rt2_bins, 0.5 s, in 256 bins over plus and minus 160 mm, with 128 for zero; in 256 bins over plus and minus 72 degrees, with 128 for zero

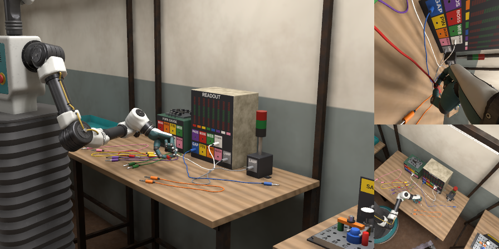R 324 -522 921, -32 -53 -78, 86 -51 0, 3, tips 18 34 106, 18 58 108, 6 46 62, -10 43 56, -22 42 51. Base. Camera -1019 -1588 1435, 79 57 -21, 59 -81 0

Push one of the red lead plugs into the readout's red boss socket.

0 162 132 137 130 127 179 255 128 130 127 129 126 127 128 128 128 128 128 128 128 128 128 128 128 128
